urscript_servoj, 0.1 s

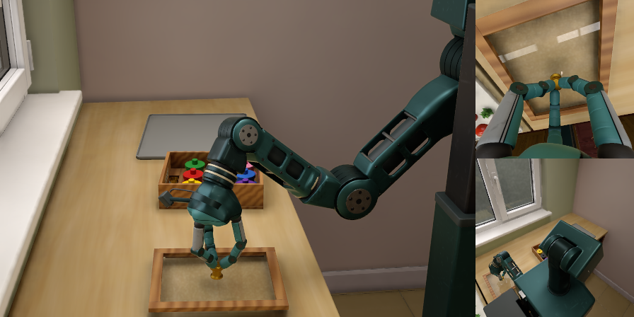R joints -98 39 90 22 -95 154, -30 515 58, 0 0 -100, 67 -74 0, 10, tips 0 -8 149, 14 8 151, -14 8 151. Torso joints 615. Base. Camera -1132 601 710, 92 -11 -37, -12 -99 0
servoj([-1.7054, 0.6894, 1.5758, 0.3755, -1.6575, 2.6882])
rq_move(238)
set_thumb([0.000, -0.008, 0.149])
set_index([0.014, 0.008, 0.151])
set_middle([-0.014, 0.008, 0.151])
set_torso([0.615])
set_base([0.000, 0.000, 0.0000])

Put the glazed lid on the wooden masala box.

servoj([-1.6846, 0.7529, 1.6113, 0.3927, -1.7534, 2.7114])
rq_move(235)
set_thumb([0.000, 0.010, 0.137])
set_index([-0.014, -0.009, 0.129])
set_middle([0.014, -0.008, 0.129])
set_base([0.000, 0.000, -0.0003])
